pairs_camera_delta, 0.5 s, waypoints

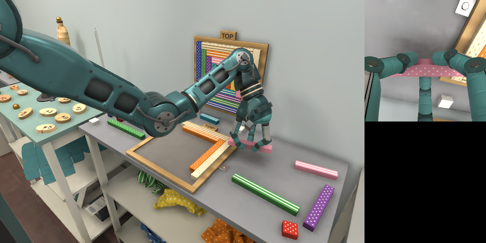R 201 68 681, 3 86 52, -61 -39 69, 26, tips 0 -20 152, 17 10 151, -21 12 153. Base. Camera 472, -3 -86 -52

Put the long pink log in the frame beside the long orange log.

position x=-65 y=-5 z=+12 rotation rx=-1.1 ry=-27.4 rz=-16.7 grip=-18 thumb thumb_x=+0 thumb_y=+4 thumb_z=-1 index index_x=-5 index_y=-3 index_z=-2 middle middle_x=+10 middle_y=-5 middle_z=-4 | base forward=+0 left=+0 turn_left=+0.0
